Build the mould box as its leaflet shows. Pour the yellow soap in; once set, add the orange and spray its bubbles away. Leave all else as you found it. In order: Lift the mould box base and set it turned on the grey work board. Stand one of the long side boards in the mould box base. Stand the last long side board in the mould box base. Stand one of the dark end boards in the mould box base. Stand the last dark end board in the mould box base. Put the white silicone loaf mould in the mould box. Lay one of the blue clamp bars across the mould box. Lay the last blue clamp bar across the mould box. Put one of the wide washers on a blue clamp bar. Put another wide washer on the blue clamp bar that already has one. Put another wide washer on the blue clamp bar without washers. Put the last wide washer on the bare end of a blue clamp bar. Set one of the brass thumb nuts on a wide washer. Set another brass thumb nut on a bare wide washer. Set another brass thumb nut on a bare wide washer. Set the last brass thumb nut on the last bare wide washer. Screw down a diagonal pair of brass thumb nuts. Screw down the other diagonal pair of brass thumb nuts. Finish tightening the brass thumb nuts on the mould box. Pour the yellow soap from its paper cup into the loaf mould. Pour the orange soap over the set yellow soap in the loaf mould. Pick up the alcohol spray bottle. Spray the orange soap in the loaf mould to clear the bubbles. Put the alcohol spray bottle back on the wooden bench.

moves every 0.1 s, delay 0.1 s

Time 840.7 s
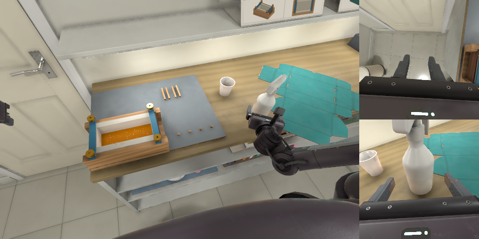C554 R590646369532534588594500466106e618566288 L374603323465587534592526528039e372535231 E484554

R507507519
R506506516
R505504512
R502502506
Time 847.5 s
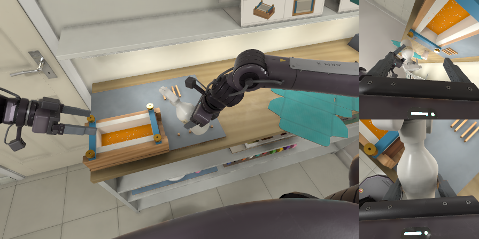C554 R510629344463590521539495592067e605553307 L438607326578557524448539576106e371553232 E484554

R486487462478489494500 L527495495481486480500
R485485462478490495500e469490520 L527495495481487480500
R484485463478491495500e467488520 L528495495481487480500e500509497
R484486466479492495500e465486518 L527495494481488480500
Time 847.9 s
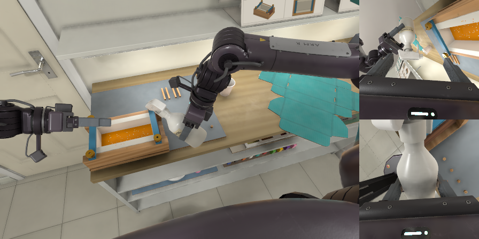C554 R504623328471595485524523594067e594548315 L450605325587540528451573548106e371559230 E484554

R486489474484494497500e473485513 L525495494482490481500
R491492483490497498500e481487507 L523497493484491483500
R496495491495499499500e490493504 L518497495488494488500
R500498496498499500500e495497502 L512497496493496492500
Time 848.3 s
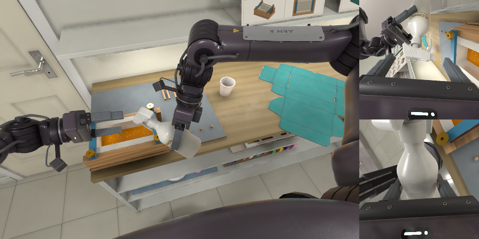C554 R498619316479589460518544588067e583543321 L461604323591523534470594518106e371562228 E484554

L507499498497498496500
R501499500
L501499499
hold
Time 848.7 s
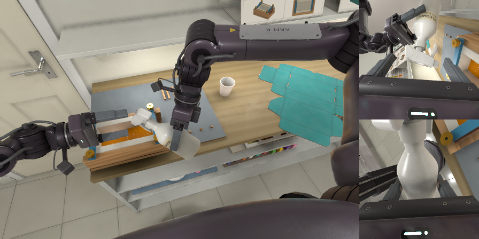C554 R498619316479588458517545588067e582542321 L464603322592518536477597511106e371564228 E484554

hold
hold
R502499499
hold
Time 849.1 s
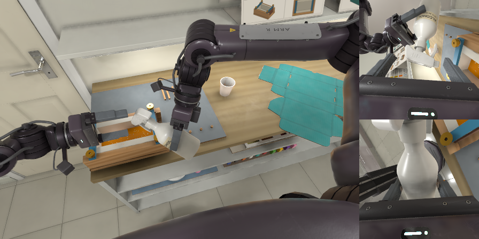C554 R498619316479589458517545588067e582542321 L464603322592518536477597511106e371564228 E484554

R502499499
hold
hold
hold
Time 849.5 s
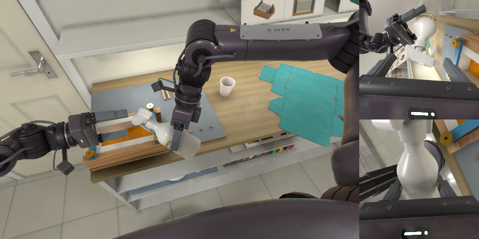C554 R498619316479589458517545588067e582542321 L464603322592518536477597511106e371564228 E484554

L508502501501500499500
L515505503
L518505504501500499500
L517503505
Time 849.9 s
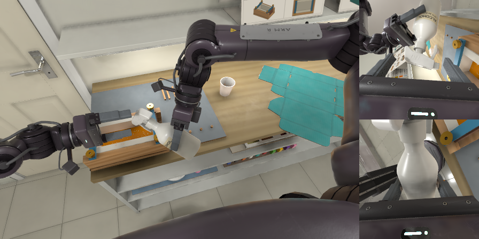C554 R498619316479589458517545588067e582542321 L467604323592517536478597512106e372565230 E484554

L517503505
L517503506
L517502505
L516501505
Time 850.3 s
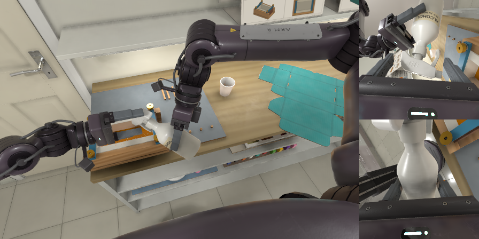C554 R498619316479589458517545588067e582542321 L474606326592516536478597512106e373569236 E484554

L514502504
L512502503
L507500502
hold
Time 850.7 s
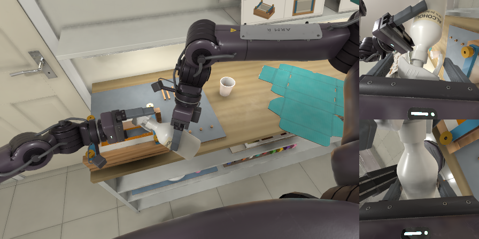C554 R498619316479589458517545588067e582542321 L480607328592516536478597512106e375572241 E484554

hold
L500500498
hold
hold
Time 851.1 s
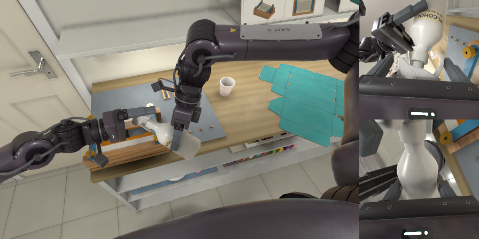C554 R498619316479589458517545588067e582542321 L481607328592516536478597512106e375572241 E484554

L501499499500500500460
L501499499500500500460
L500499499501500500460
hold
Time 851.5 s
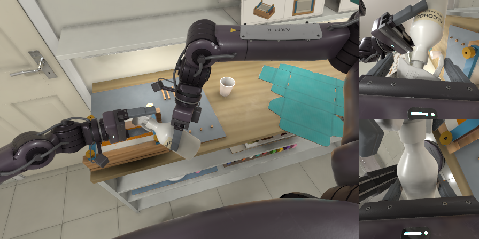C554 R498619316479589458517545588067e582542321 L481607328592516536478597512106e375572241 E484554

L500500498500500500465
hold
L499503499
hold
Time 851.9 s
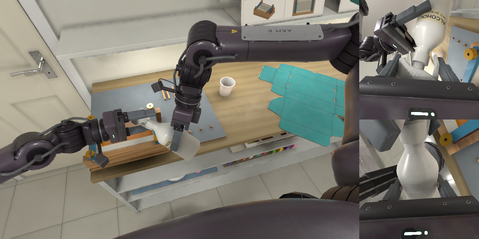C554 R498619316479589459516544588068e583542321 L482606328592514535480597512075e376572241 E484554

hold
hold
L498502499501499503529
hold
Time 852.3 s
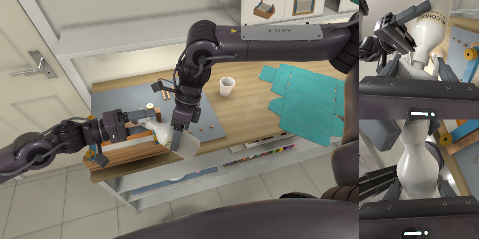C554 R498619316479589459516544588068e583542321 L482606328592514535480597512075e376572241 E484554

hold
hold
hold
hold
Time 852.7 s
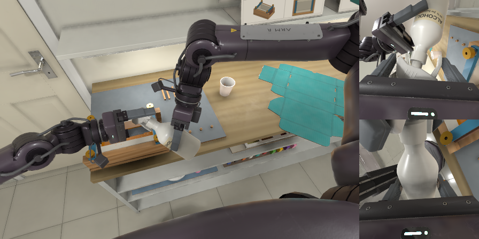C554 R498619316479588458517545588068e582542321 L481607328592516536479597512102e375572241 E484554

L501500499
hold
hold
L500499499500500500460
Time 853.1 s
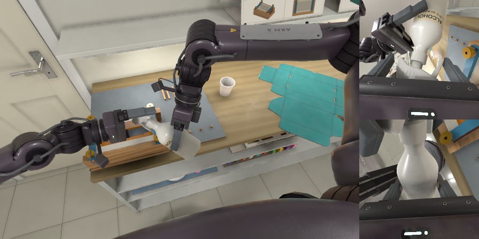C554 R498619316479589458517545588067e582542321 L481607328592516536478597512104e375572241 E484554

L500499499500500500460
L500500499500500500460
L501500499500500500460
hold
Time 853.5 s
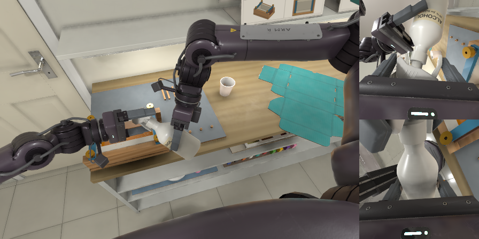C554 R498619316479589458517545588067e582542321 L481607328592517536478597512087e375572241 E484554

hold
hold
hold
L498503500501499503529
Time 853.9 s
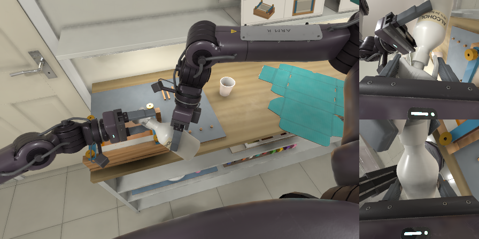C554 R498620316479589459517544588068e582542321 L482606328592514536481597511075e375572241 E484554

hold
hold
hold
hold
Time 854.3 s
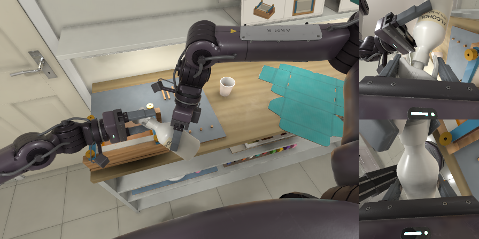C554 R498620316479589459517545588068e582542321 L482606328592514536481597511074e376572241 E484554

hold
L501499498501500501500
hold
R501499499500500500504 L500500499
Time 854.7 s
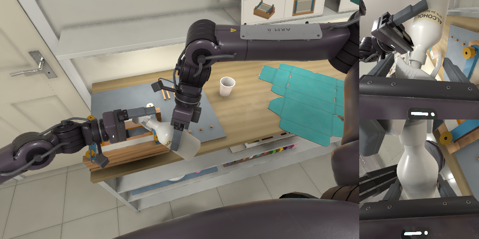C554 R498619316479589458517545588067e582542321 L481607328592516536478597512104e375572241 E484554

hold
hold
hold
hold
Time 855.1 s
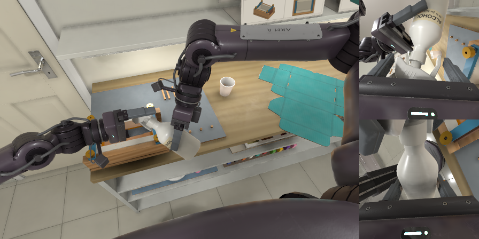C554 R498619316479589458517545588067e582542321 L481607328592516536478597513104e375572241 E484554

hold
hold
R506501504505503499500 L491497495
R512505510511505499500 L482496491
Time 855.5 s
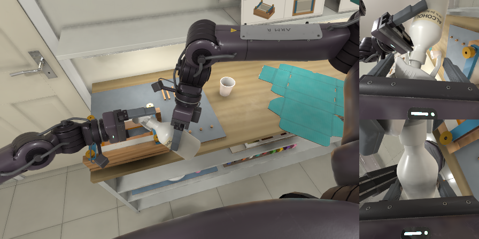C554 R498619316479589458517545588067e582542321 L481607328592516536478597513104e375572241 E484554

R518508517516508498500 L476495488
R523510524520510498500 L473494487
R526512530523512498500 L471494488e494486481
R526512534524513499500 L471495489498502499500
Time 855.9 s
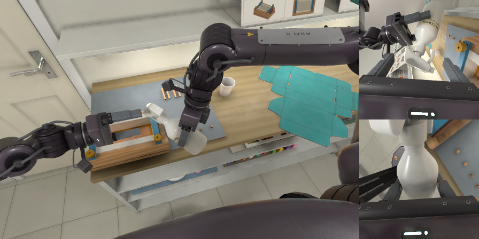C554 R505623324478596482528523593067e591542317 L471605324592516536478597513104e373568232 E484554

R527512538523514499500 L468497493495506494500
R527512540522515500500 L464499498492509491500
R527512540522515500500e516508488 L457502503492509491500
R528511540522516501500e516510487 L453504506494508492500
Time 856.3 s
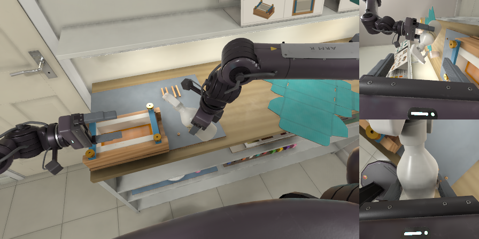C554 R517629341480596521548491587067e601545310 L456604321595512528486599507104e371564228 E484554

R529511540522516502500e516512487 L451506505496505495500
R530511538521517503500e514512487 L450506504499502498500
R532509536521518504500e513512486 L450506502501500501500
R534509534520518505500e513512486 L450507501502498503500
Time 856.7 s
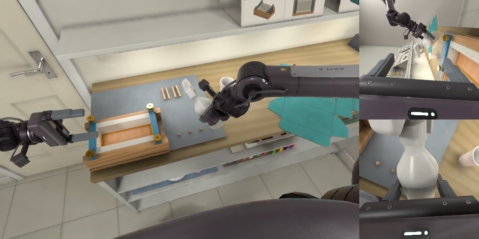C554 R529635358487583555568467566067e608550303 L434607324598505520494600501104e372565231 E484554

R537509531519519506500 L449506501504496505500
R538508528519519507500 L449506500505494506500
R541507523518519509500e506513490 L453505501506493507500
R544506518517519510500e504518493 L458505502506493507500
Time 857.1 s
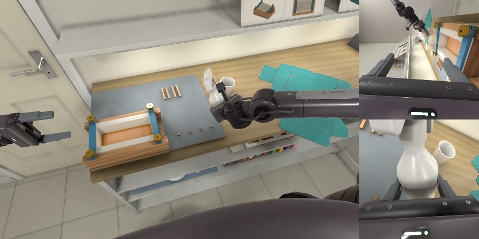C554 R544639372500562578585459532067e613555297 L411610325596510526488599506104e371562231 E484554

R548505512516519510500e502518494 L469503502505494506500
R549503508514519511500e501515496 L481502501504496504500
R550501504513518513500e502510495 L491500500
R549500501512516513500e504507492
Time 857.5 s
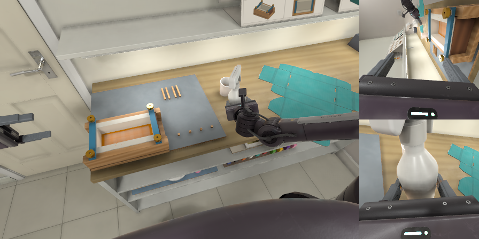C554 R565641379517544588595470497067e615562294 L396612326592516535479597512104e371561230 E484554

R549499499510514512500e506502490
R546498499508513512500
R537499499506510510500 L501499499
R527502499504506507500
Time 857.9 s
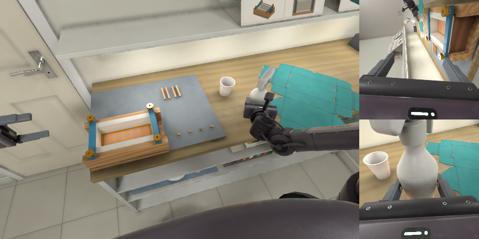C554 R586641379529535589596492472067e618562289 L395611326592516536478597512104e371560230 E484554

R515508500502503504500
R505513499
R500514499
R500510499
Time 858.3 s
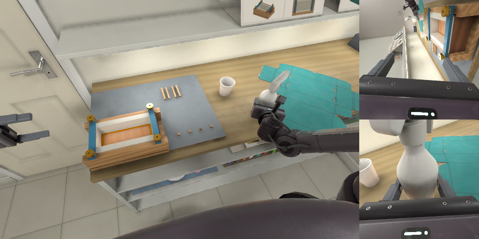C554 R594645379532534588594500466067e618563288 L395612326592516536478597512104e371561231 E484554

R500508498
R501505498
R500502498
hold
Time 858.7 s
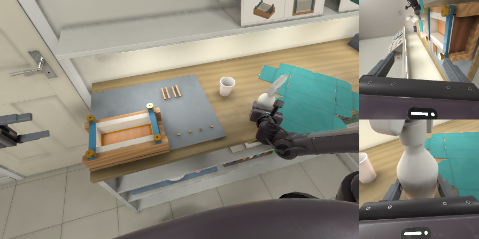C554 R594649379532534588594500466067e617565290 L396612326592516536478597512104e371561231 E484554

hold
hold
R500499499
hold
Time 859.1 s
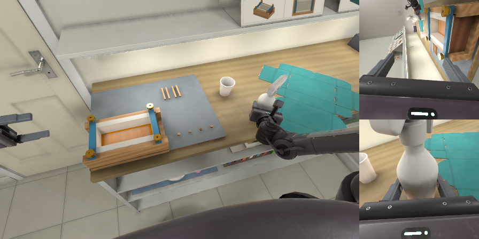C554 R594649379532534588594500466067e617565291 L395612326592516536478597512104e371561231 E484554

hold
hold
hold
hold
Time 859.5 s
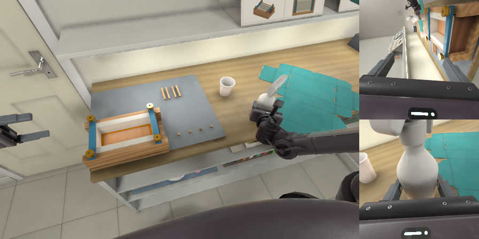C554 R594649379532534588594500466067e617565290 L395612326592516536478597512104e371561231 E484554

hold
hold
R500499499500500500539
hold
